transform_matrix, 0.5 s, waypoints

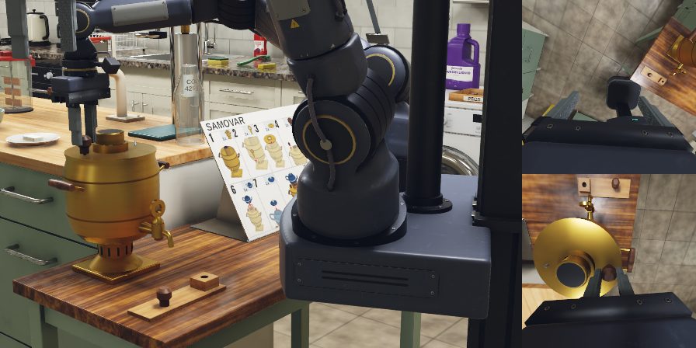R 628 -151 1008, 0 0 -100, 29 96 0, 26. L 461 244 1214, 0 0 -100, 0 -100 0, 110. Base. Camera -104 1183 1289, 26 -94 -23, -96 -27 0
right matrix: -0.958 0.287 0.001 0.628 0.287 0.958 0.000 -0.151 -0.001 0.001 -1.000 1.008; gripper: 0.026
left matrix: 1.000 0.000 -0.002 0.461 0.000 -1.000 0.000 0.244 -0.002 0.000 -1.000 1.214; gripper: 0.110
base: 0.000 0.000 0.000

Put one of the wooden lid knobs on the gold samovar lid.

right matrix: -0.167 0.986 0.000 0.629 0.986 0.167 0.000 -0.151 0.000 0.000 -1.000 1.008; gripper: 0.001
left matrix: 1.000 0.000 -0.001 0.461 0.000 -1.000 0.000 0.244 -0.001 0.000 -1.000 1.214
